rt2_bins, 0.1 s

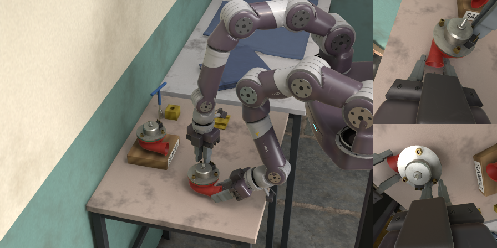R 453 -103 80, 1 1 -100, 81 -58 1, 19. L 408 2 27, 74 -29 -61, -37 -93 -1, 46. Base. Camera 506 1338 1269, 0 -81 -59, -100 2 -3

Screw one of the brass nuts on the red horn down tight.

0 130 127 128 128 128 171 190 128 128 128 128 128 128 152 128 128 128
